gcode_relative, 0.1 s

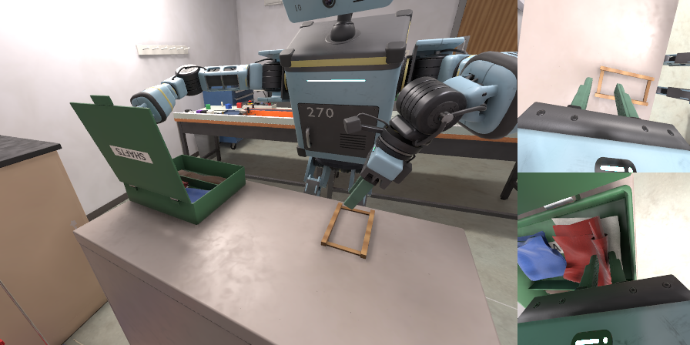R 484 -520 45, 0 21 -98, 0 -98 -21, 20. L 486 129 151, -1 -42 -91, -100 1 0, 41. Base. Camera 943 169 420, -78 -45 -44, -48 88 -5

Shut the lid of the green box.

T1 G91 G1 X-0.2 Y-0.4 Z-0.3 A-0.4 B0.3 C0.2 S19.5
